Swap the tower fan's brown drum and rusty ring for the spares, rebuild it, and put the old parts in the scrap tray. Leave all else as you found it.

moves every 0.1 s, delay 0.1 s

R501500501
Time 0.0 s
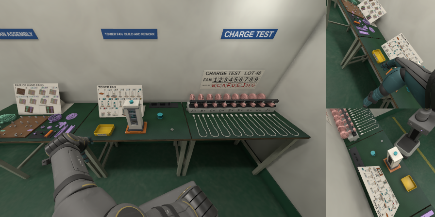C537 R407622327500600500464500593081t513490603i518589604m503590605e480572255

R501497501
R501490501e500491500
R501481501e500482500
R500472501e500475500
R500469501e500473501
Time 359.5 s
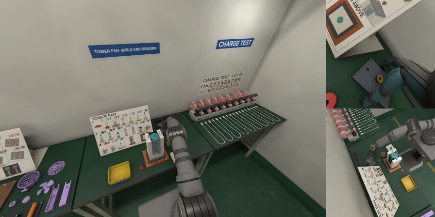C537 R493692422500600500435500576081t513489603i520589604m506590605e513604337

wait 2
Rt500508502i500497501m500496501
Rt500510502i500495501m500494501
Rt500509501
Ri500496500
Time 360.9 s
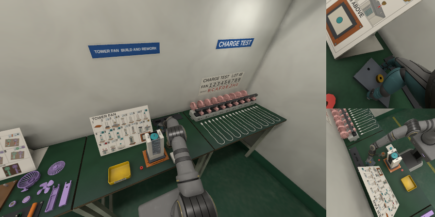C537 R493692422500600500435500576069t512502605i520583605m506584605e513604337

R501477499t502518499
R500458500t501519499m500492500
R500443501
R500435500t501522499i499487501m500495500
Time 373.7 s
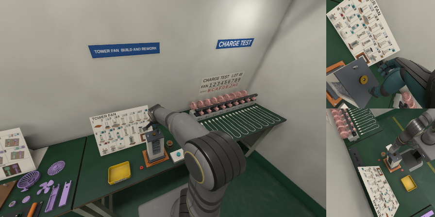C537 R487626372527596498452515586037t513514605i520565605m506563605e514552283

R506510524489482492500t500501500i500499500
R507516524489481494500t500508499i499496500m500496499
R508525524489481499500t500501500i500499500m500499500
R509532524490481504500t500508498i500495499m500497499
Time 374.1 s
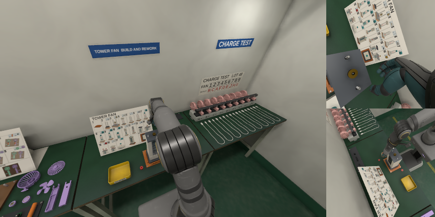C537 R489630380538592492437531571029t513518604i520561605m506559605e503558294

R510539523491481508500t500499500i500501500m500502500
R511543523493482510500
R511547522495482513500e506526544
R510551522497484515500
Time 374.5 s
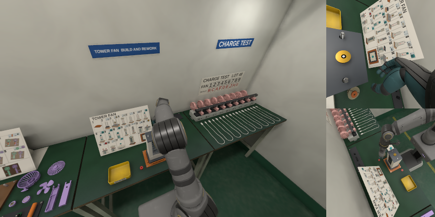C537 R492644388532594490421532552029t513519604i520561605m506560605e503566310

R510556520501486517500
R510559519504489519500
R510562517507491519500
R509561514507493518500
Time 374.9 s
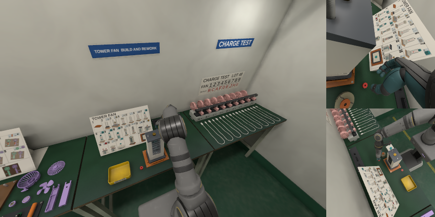C537 R494661394516598493409518539030t513518604i520561605m506561605e507574321

R507552510505496512500
R504539505503498506500
R501523502
R500512500
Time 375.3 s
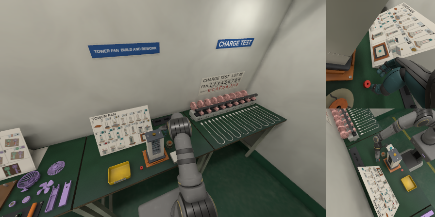C537 R496681398500600499406500533030t513518604i520561605m506561605e515586331

hold
R500501500
hold
hold
hold
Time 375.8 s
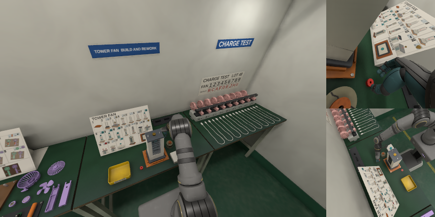C537 R496683398500600500406500533030t513518604i520561605m506561605e516587332

hold
hold
hold
R500499499
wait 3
R500506500
R500513500
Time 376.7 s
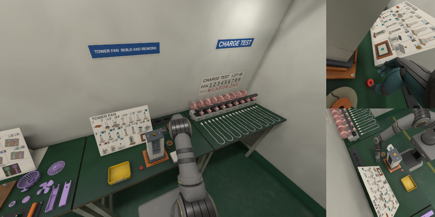C537 R496682398500600500406500533030t513518604i520561605m506561605e515587332

R500516500e498511505
R500516500e497511505
R500514500
R500513499
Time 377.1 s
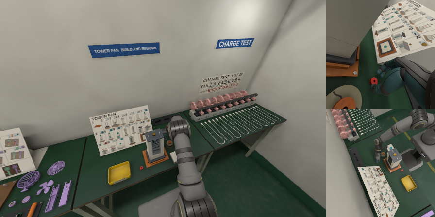C537 R496688398500600500406500533030t513518604i520561605m506561605e515591333

R500508500
R500504500
hold
hold
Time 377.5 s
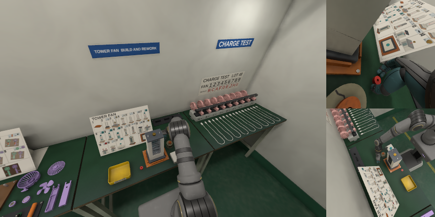C537 R496691398500600500406500533030t513518604i520561605m506561605e515592334

hold
Rt500504500i500495500m500496500
hold
Rt500504500i500495500m500496500
Rt500503500i500495500m500496500
Rt499503500i500495500m500496500
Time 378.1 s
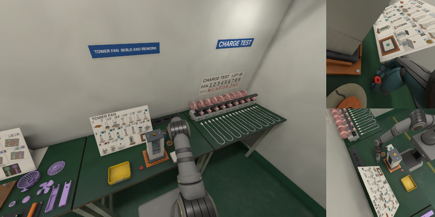C537 R496691398500600500406500533022t513522604i520556605m506557605e515592334

Rt499503500i500495500m500496500
Rt500503500i500495500m500496500
Rt500499500i500495500m500501500
Rt500502500i500499500m500499500
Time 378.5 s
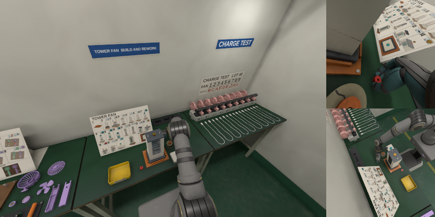C537 R496691398500600500406500533016t513524605i520551606m506553605e515592334

Rt501508498i499498499m500497499
Rt501511497i499497498m499496498
Rt501508498m499497499
R500496500t501508498m500496499
